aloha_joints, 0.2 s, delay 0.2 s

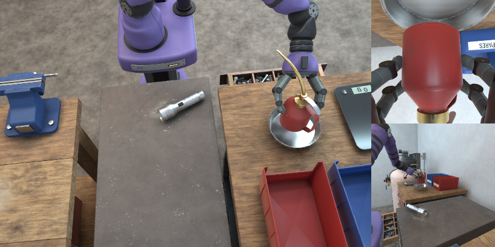R joints -48 36 20 95 -82 66 31, 510 427 168, 84 -13 -53, 15 99 0, 68, tips 19 -43 147, 18 41 146, -18 40 146, -18 -43 146. Torso joints 510. Camera 956 143 975, -47 -2 -88, 8 99 -7
[-0.838, 0.623, 0.355, 1.663, -1.436, 1.148, 0.545, 0.54, 0.019, -0.043, 0.147, 0.018, 0.041, 0.146, -0.018, 0.040, 0.146, -0.018, -0.043, 0.146, 0.510]

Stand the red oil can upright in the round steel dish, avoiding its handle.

[-0.856, 0.657, 0.352, 1.638, -1.446, 1.154, 0.556, 0.42, 0.018, -0.019, 0.143, 0.018, 0.006, 0.137, -0.018, 0.005, 0.137, -0.018, -0.007, 0.138, 0.510]
